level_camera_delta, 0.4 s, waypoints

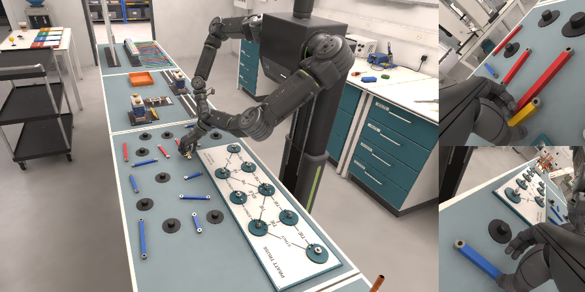R -49 695 1264, -1 100 0, 33 0 -95, 29, tips 13 18 104, 20 60 106, 5 61 105, -9 34 55, -18 33 50. L -120 718 1027, -1 100 1, 97 0 25, 22, tips 13 -20 104, 18 -55 101, 3 -55 101, -8 -34 56, -18 -33 50. Base. Camera 737, 2 55 83, 100 -3 0

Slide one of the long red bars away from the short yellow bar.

R498501500500500500500t500500500i500500500m500500500r500500500l500500500 L501514498499500497488t500491500i499503501m501505501r500500500l500500500 B500500500
